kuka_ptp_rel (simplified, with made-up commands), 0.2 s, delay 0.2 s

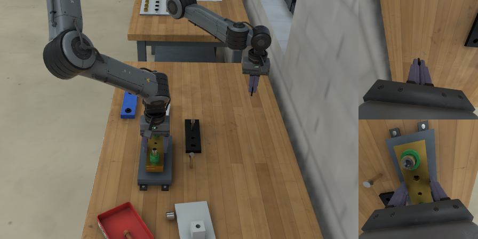R joints 47 32 -107 93 -48 -37 9, 276 -153 68, 0 0 -100, -73 -68 0, 56. L joints -9 1 -3 100 41 -90 89, 360 282 143, 0 0 -100, -80 -60 0, 5. Torso joints 729. Base. Camera 991 -834 963, -53 59 -62, 73 68 2

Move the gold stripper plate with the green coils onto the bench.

R: PTP_REL {A1 2.13, A2 1.80, A3 1.85, A4 5.95, A5 -6.04, A6 -0.49, A7 5.31}
R: GRIP(45.9)
L: PTP_REL {A1 -0.05, A2 0.01, A3 0.01, A4 0.04, A5 0.00, A6 -0.01, A7 -0.01}
L: GRIP(0.0)
